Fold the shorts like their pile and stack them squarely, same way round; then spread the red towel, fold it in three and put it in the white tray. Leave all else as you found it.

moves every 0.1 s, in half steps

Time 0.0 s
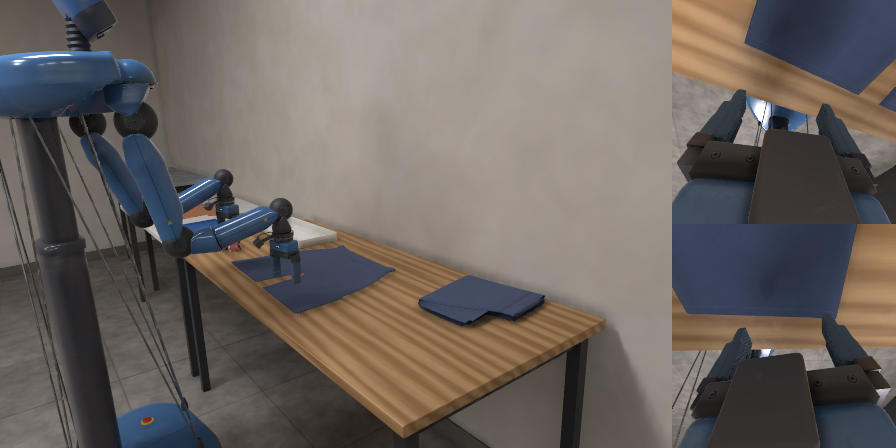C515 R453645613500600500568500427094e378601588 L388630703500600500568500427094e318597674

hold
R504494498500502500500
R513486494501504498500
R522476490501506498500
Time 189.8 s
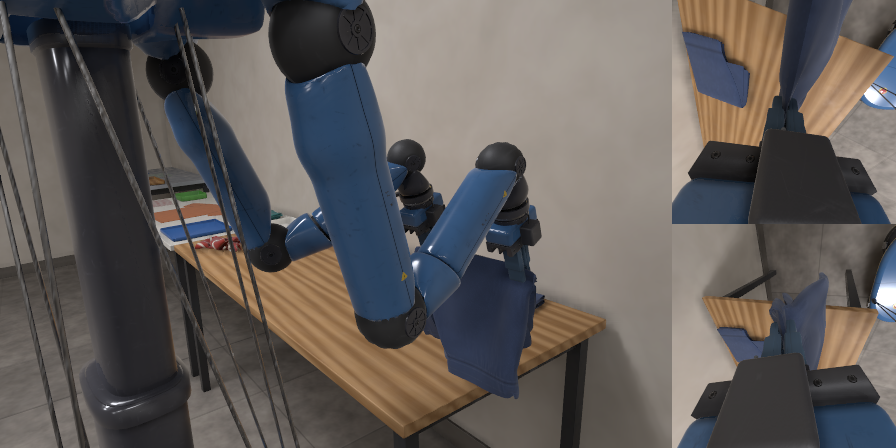C515 R582591456527593523429536439007e514578399 L549591495528593523429536440006e464575473

B501479516
B501476518
B501473521
B501471523
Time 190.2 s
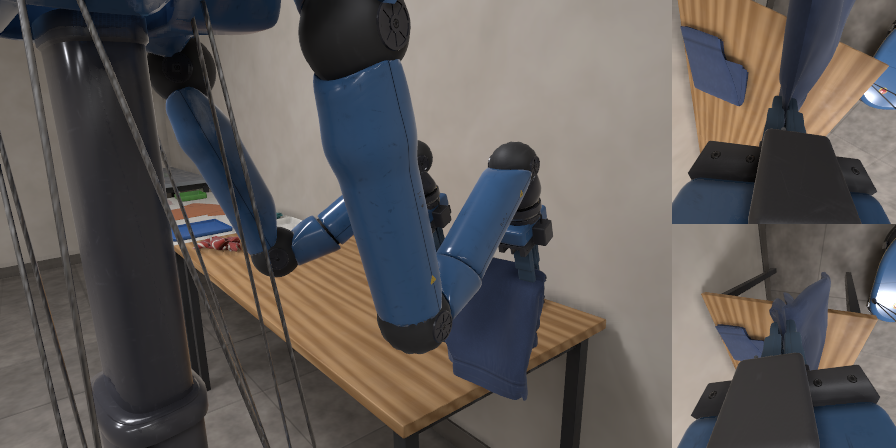C515 R586591456526593525433536435007e522579394 L551591492526593525432536436006e467575466

B501468525
B501466527
B501463529
B501460531
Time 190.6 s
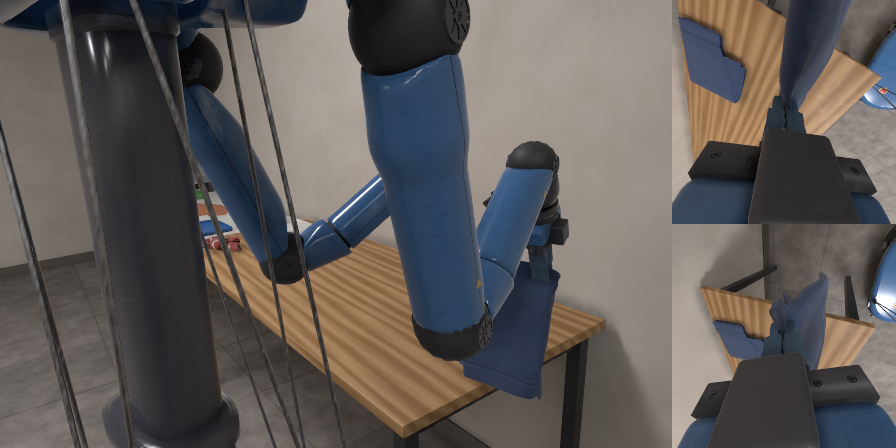C515 R592591455523593527439536430007e533579389 L554591489524593527438536430006e473575456

B502458532
B502456534
B502454536
B502452538
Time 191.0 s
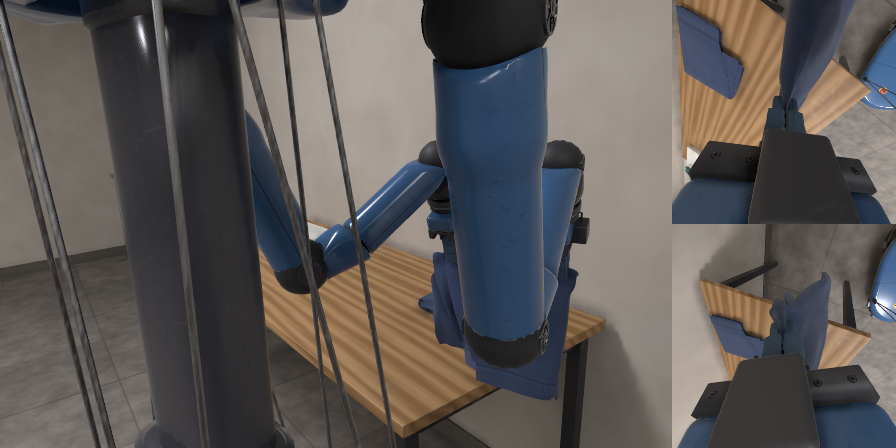C515 R600591456520593530447536424007e548579383 L559591485521593529446536424006e481575443

B503450539
B503449540
B502447542
B502446543
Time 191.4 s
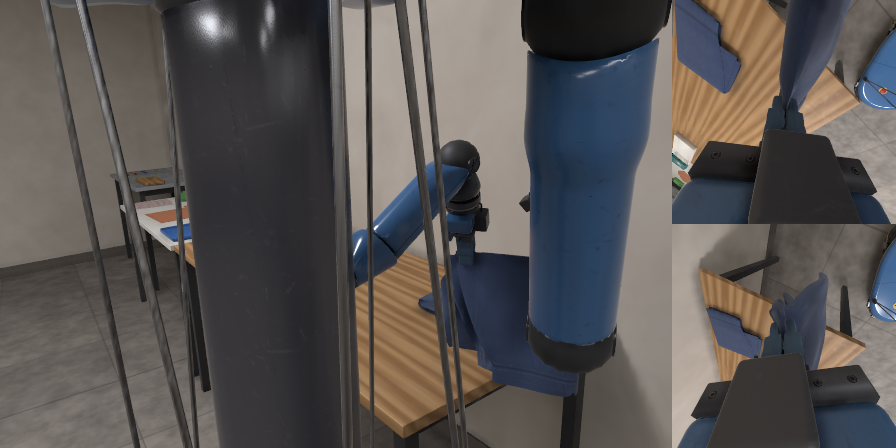C515 R609591457516593532457536417007e566579379 L564591481517593532456536418006e492575430

B503444544
B503443544
B503442545
B503441546
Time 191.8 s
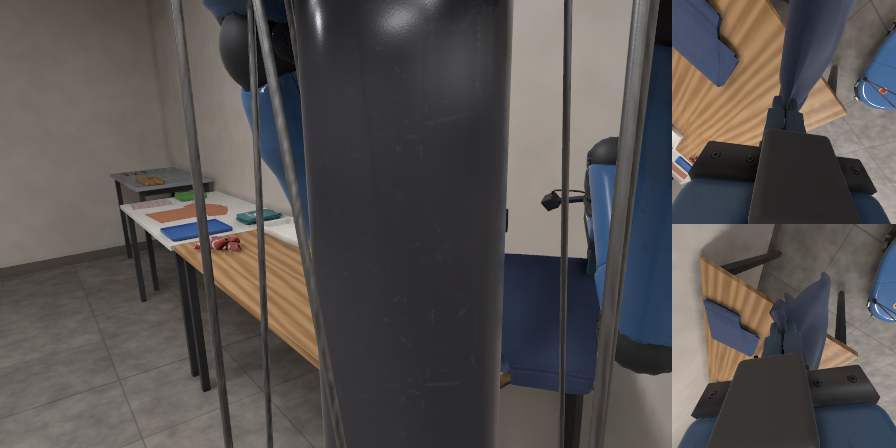C515 R619591460512593534469536412007e587579377 L571590477512593534468536412006e507575417

B503440547
B503439548
B504439548
B504439548
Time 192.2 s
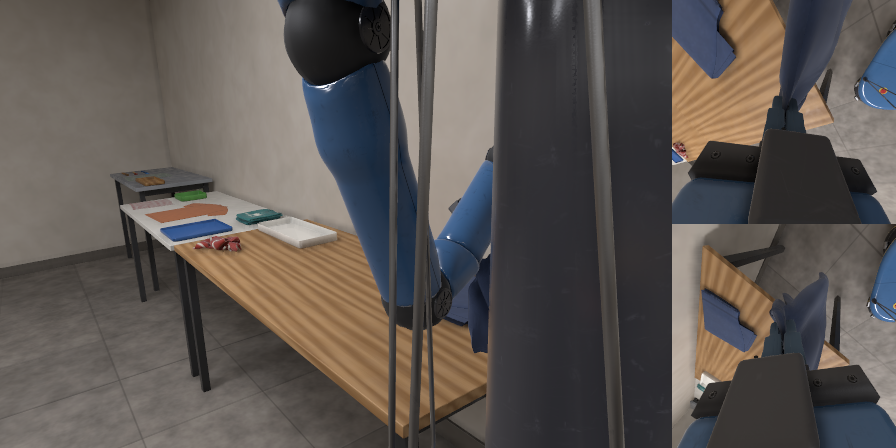C515 R629590465506593535482536408007e610579377 L579590474507593536482536409006e524575405

B503438548
B503438549
B503438548
B504439548
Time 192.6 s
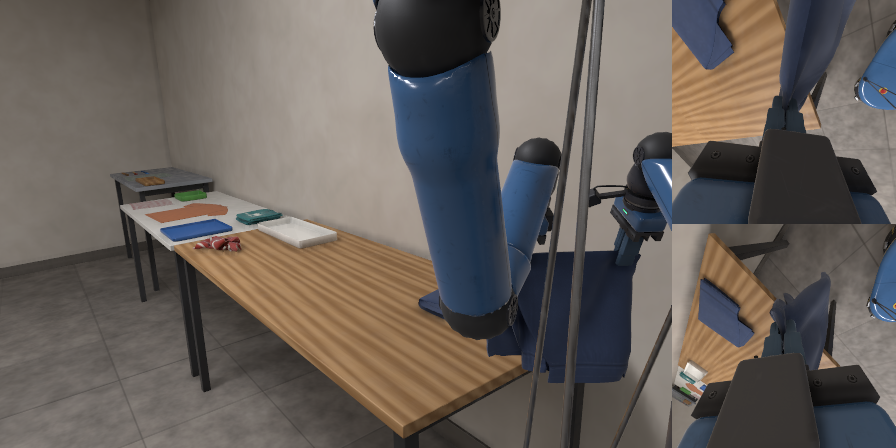C515 R638591471501593536496536407007e632579382 L587590473502593536496536407006e543575396

B503439548
B503439548
B503440547
B504441546
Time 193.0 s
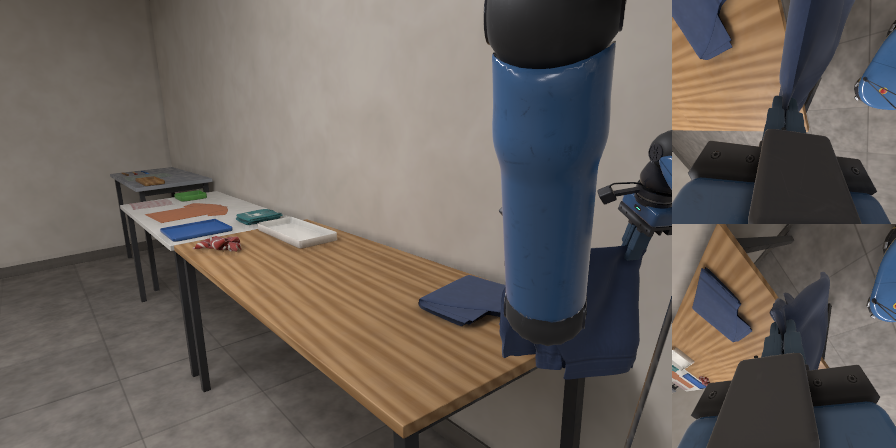C515 R644591477496593536509536407007e653579389 L594590473497593536508536407006e563575390

B503443545
B503444544
B503444543
B502446543
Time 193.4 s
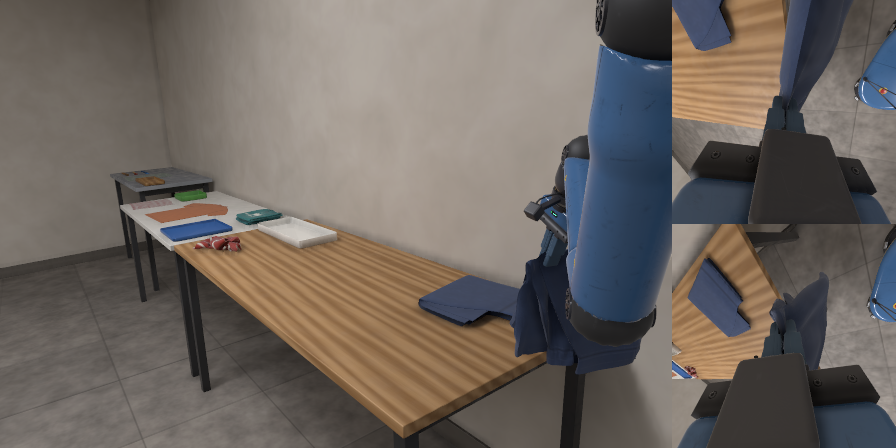C515 R652591486491593535523536410007e672579399 L603590474491593535522536410006e583575388

B502447542
B502449540
B502451538
B502453537
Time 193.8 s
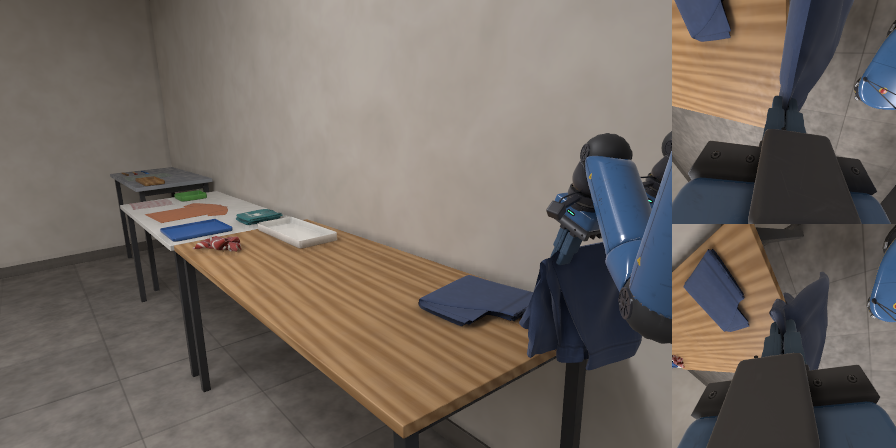C515 R656591493487593534533536413007e687579410 L608590475487593534532536413006e600575387

B502455535
B502457534
B502459532
B502461530
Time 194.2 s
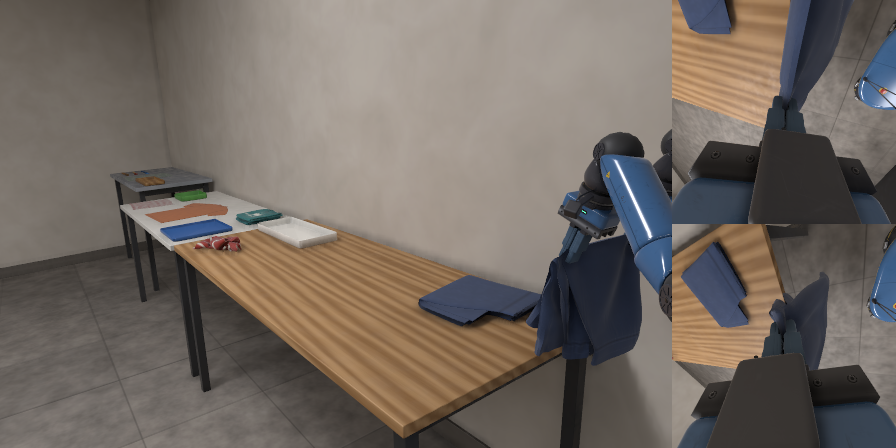C515 R659591501483593532543536417007e699579421 L614591478484593532542536417006e615575389

B501463528
B501466527
B501469525
B501472522
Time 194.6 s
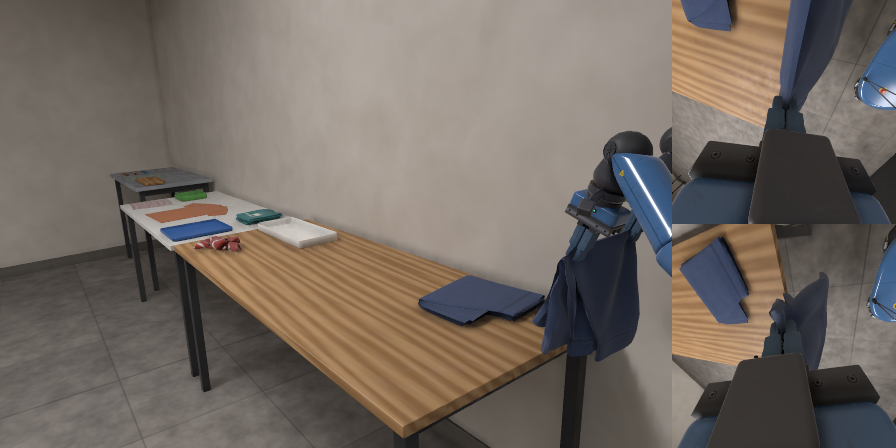C515 R661591506480593530549536421007e708579430 L618590480481593531549536421006e626575392

B500475520
B500477518
B501480516
B501483513
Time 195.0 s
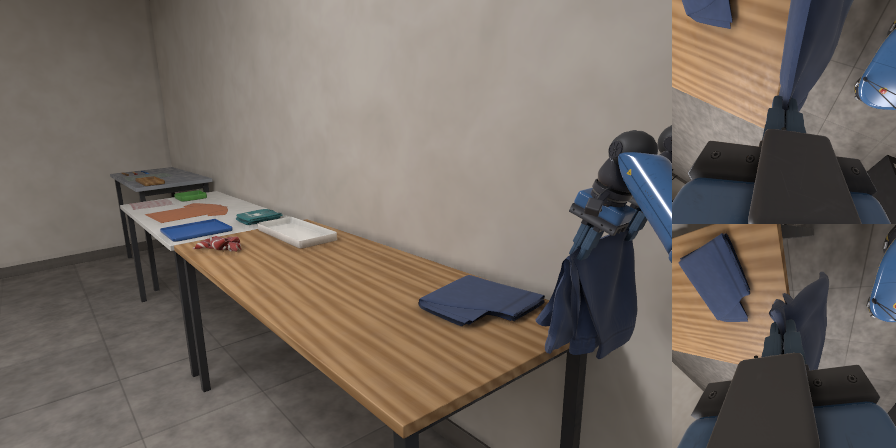C515 R662591510479593529553536424007e713579437 L621590481479593530553536423006e634575394

B500486511
B500489509
B500492506
B500495504
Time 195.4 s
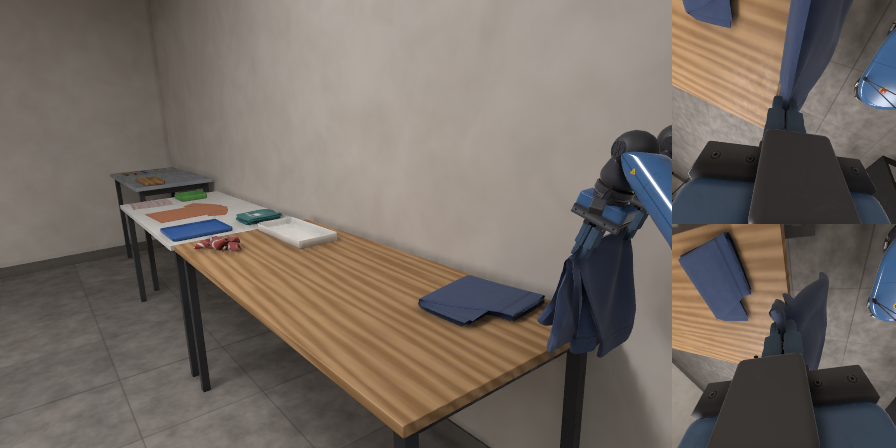C515 R663591512478593529555536425007e715579440 L622591482479593529555536425006e638575395

hold
hold
hold
hold
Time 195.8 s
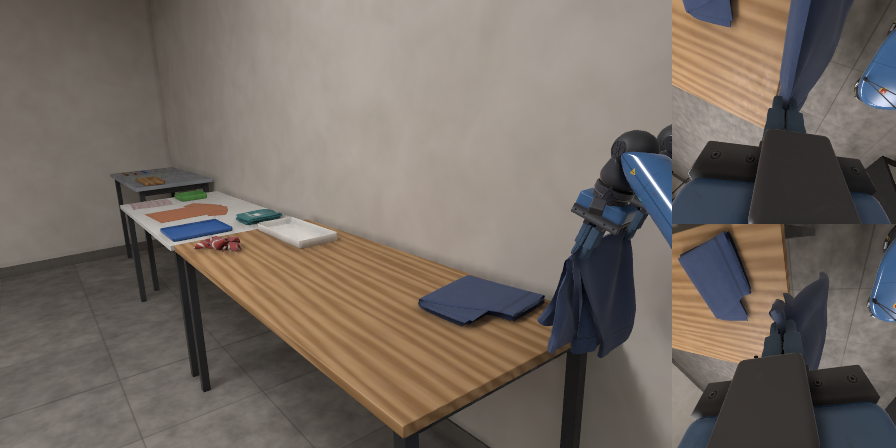C515 R662591512478593529556536425007e716579441 L621591481479593529555536425006e638575395

hold
hold
hold
hold
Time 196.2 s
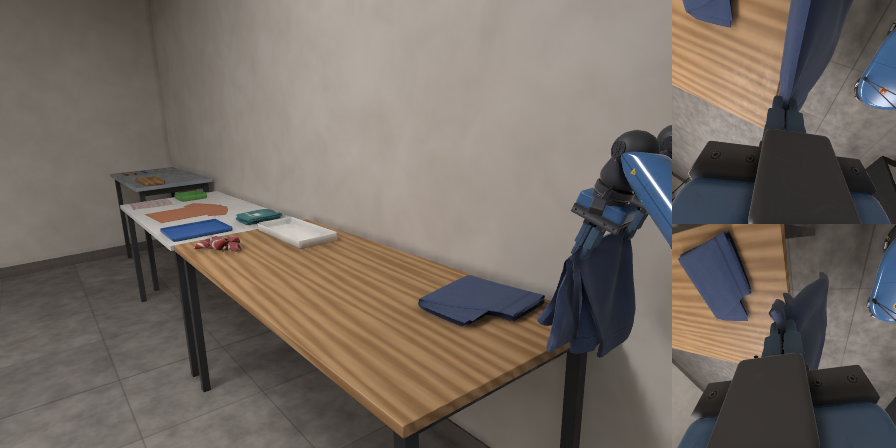C515 R662591512478593529555536425007e716579441 L622591482479593529555536425006e638575395

hold
hold
R510504503498498499500 L512504500498498499500
R521510507497496498500 L526510503497496498500
R534516513496496495500 L538516506496494495500
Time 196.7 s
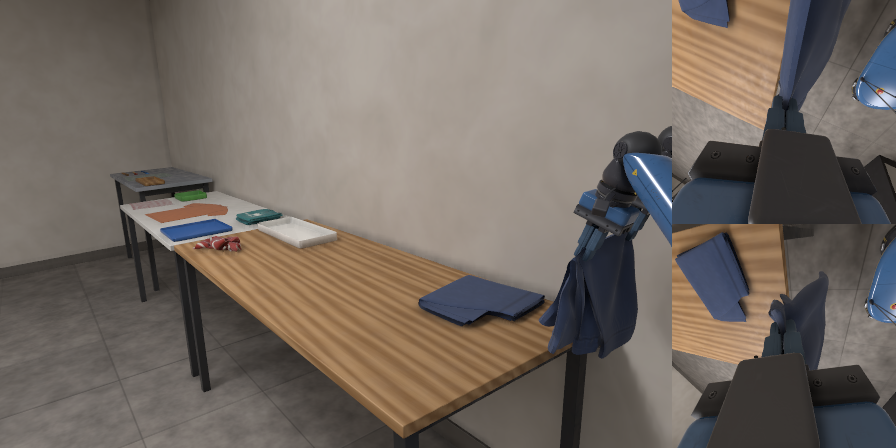C515 R663591512478594527556535425007e716579441 L623591482479594528556535425006e639575396

R542520515496494495500 L547520506496494495500
R544522516496494495500 L549522507493494496500
R544522516494494494500 L551522508494494494500
R542520515494494494500 L549522507494494494500
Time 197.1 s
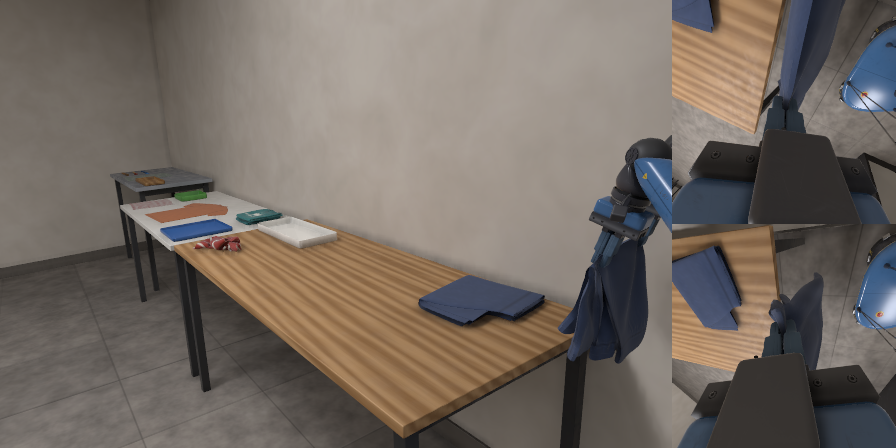C515 R674597516481596522561529426007e719579441 L635597484481596523561529426006e642574398

R540518514496494495500 L547520506494494494500
R535516511496494495500 L539516504496494495500
R526512508496496495500 L529512503498496496500
R513506505 L515506502
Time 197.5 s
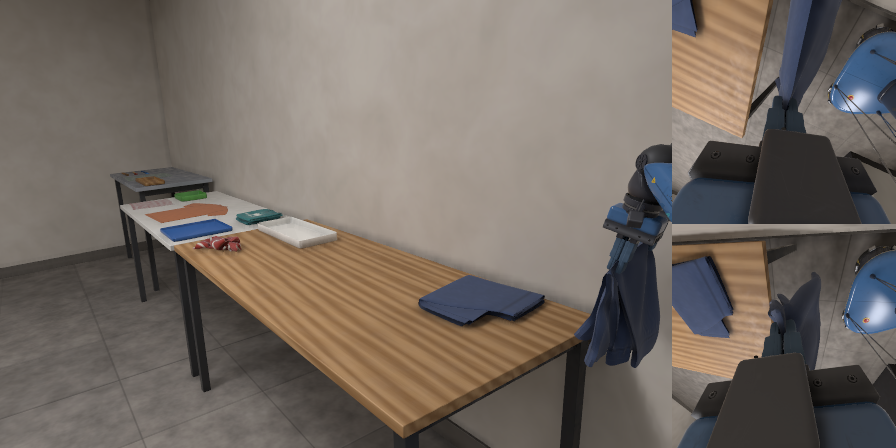C515 R681601519484597518565524428007e720579443 L644601485484597518565525428006e645573400

L504500500500498500500
hold
hold
hold
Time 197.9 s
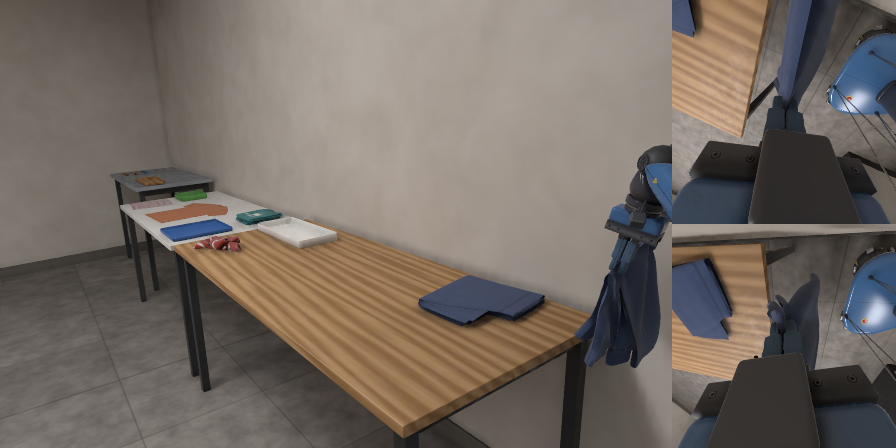C515 R682601519484597518565524428007e720579443 L644601485484597518565525428006e645573400

R501498498
hold
hold
R500508500e500510500 L501508498e500508500
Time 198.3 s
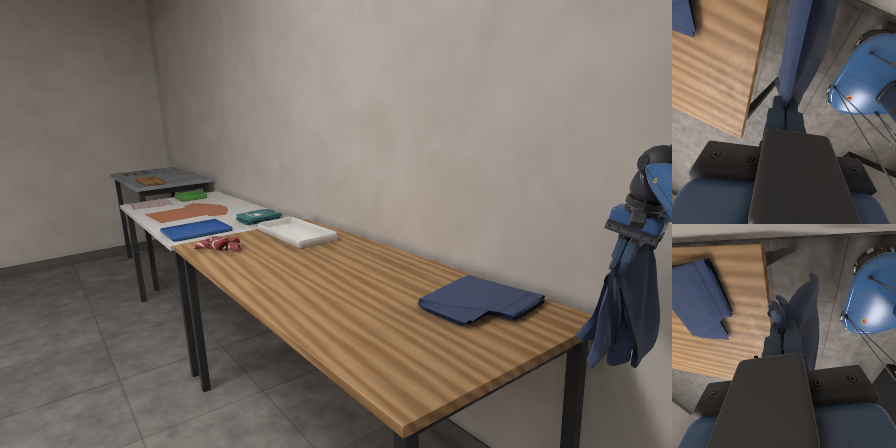C515 R682601519484597518565524428007e720579443 L644601485484597518565525428006e645573400

R500522500e500524500 L499522497e500524500
R501536498e500536500 L498536499e500536500
R500544500e502542497 L500546500e500540500
R500548500e502542497 L500548500e499542497
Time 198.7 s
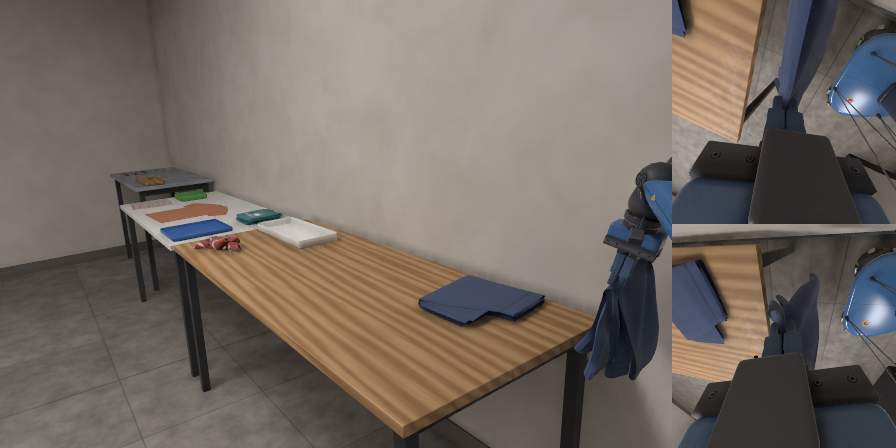C515 R682611519484597518565524428007e721586442 L644611485484597518565524428006e645580400

R500544500e501542498 L500544500e500540500
R501540498e500540500 L501538498e499540502
R501536498e500540500 L501536498e499540502
R500536500e500540500 L500536500e499540502
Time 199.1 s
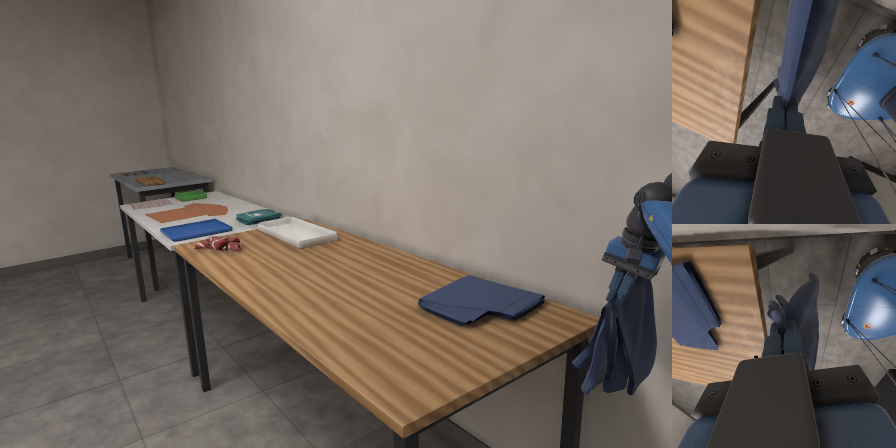C515 R682619519484597518565524428007e721595442 L644619485484597518565525428006e645589400

R500536500e499540502 L500536500e499540502
R500538500e500540500 L500538500e500540500
R500538500e500540500 L501538498e500540500
R501528498e498540503 L499530497e501538503
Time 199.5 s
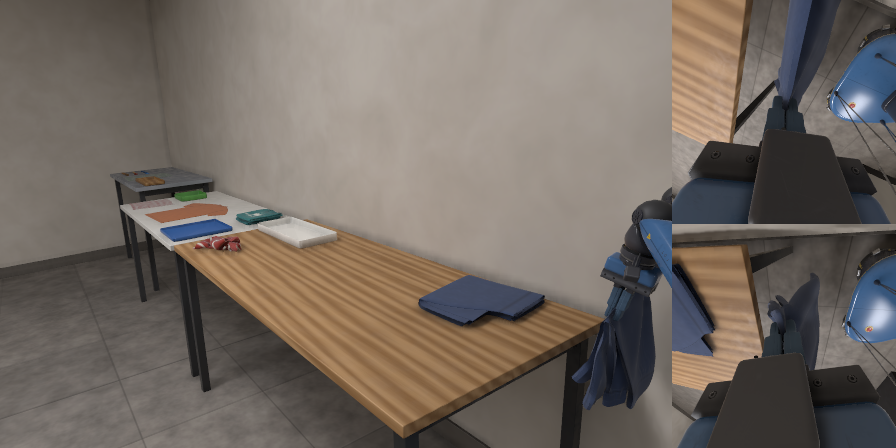C515 R682629519484597518565524428007e721604442 L644629485484597518565525428006e645598400

R501514498e497528505 L499514497e500526504
R500502500
L500498500
hold
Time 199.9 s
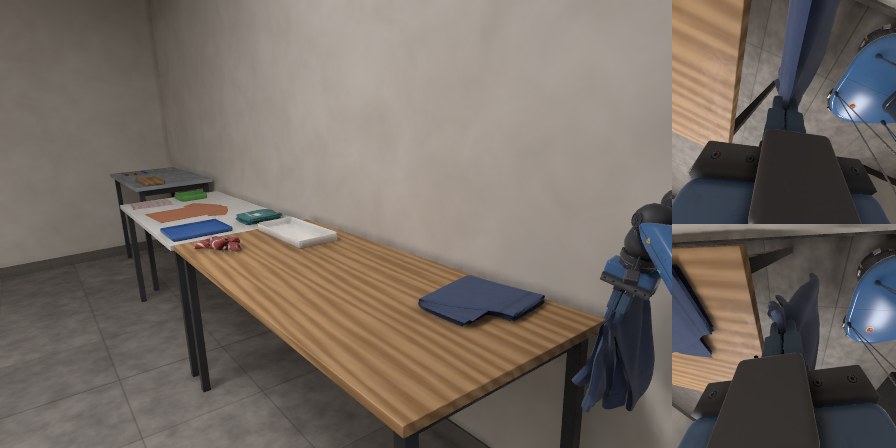C515 R682630519484597518565524428007e720607443 L644630485484597518565525428006e645602400

hold
hold
hold
hold
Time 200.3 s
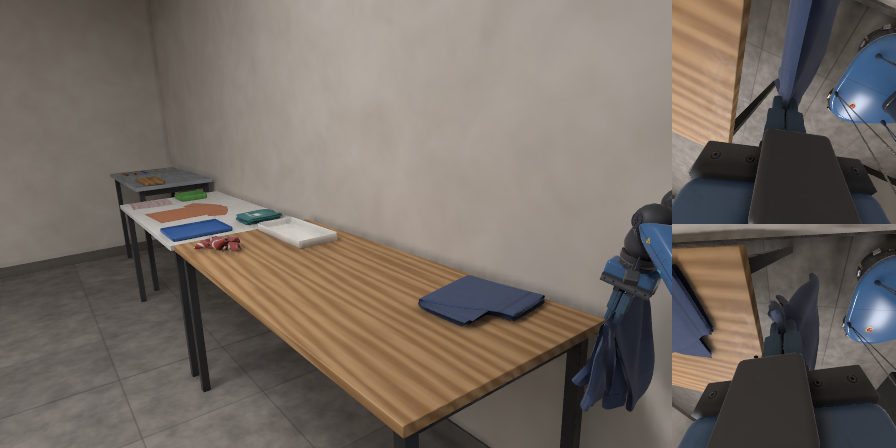C515 R682630519484597518565524428007e720607443 L644630485484597518565525428006e645602400

hold
hold
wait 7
B503500500
B508500500
